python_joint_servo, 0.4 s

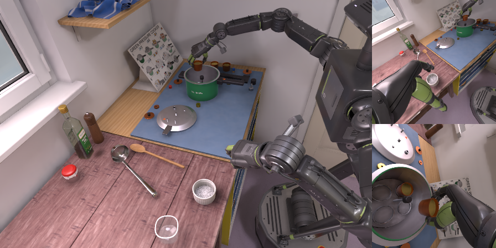R joints 112 49 -123 66 97 -40 -18, 662 -416 179, 19 -35 -92, 88 47 0, 48, tips 15 15 124, 23 78 125, 6 78 125, -10 43 56, -22 42 51. L joints 50 76 -17 100 110 -90 1, 404 351 281, -17 -30 -94, -86 50 -1, 96, tips 15 12 123, 23 -106 124, 6 -106 125, -10 -40 66, -21 -39 60. Torso joints 450. Base. Camera 474 849 877, 17 -72 -67, -98 -16 -7
right.servo_j([1.952, 0.858, -2.139, 1.156, 1.693, -0.699, -0.308])
right.gripper.move(0.048)
right.move_thumb(0.015, 0.015, 0.124)
right.move_index(0.023, 0.078, 0.125)
right.move_middle(0.006, 0.078, 0.125)
right.move_ring(-0.010, 0.043, 0.056)
right.move_little(-0.022, 0.042, 0.051)
left.servo_j([0.881, 1.323, -0.289, 1.751, 1.918, -1.573, 0.026])
left.gripper.move(0.096)
left.move_thumb(0.015, 0.012, 0.123)
left.move_index(0.023, -0.106, 0.124)
left.move_middle(0.006, -0.106, 0.125)
left.move_ring(-0.010, -0.040, 0.066)
left.move_little(-0.021, -0.039, 0.060)
torso.move(0.450)
base.move(0.000, 0.000, 0.000)

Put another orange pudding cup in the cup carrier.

right.servo_j([1.837, 0.861, -2.141, 1.160, 1.627, -0.589, -0.255])
right.gripper.move(0.033)
right.move_thumb(0.015, 0.027, 0.122)
right.move_index(0.023, 0.074, 0.125)
right.move_middle(0.006, 0.072, 0.124)
right.move_ring(-0.010, 0.043, 0.055)
right.move_little(-0.021, 0.041, 0.051)
left.move_middle(0.005, -0.106, 0.125)
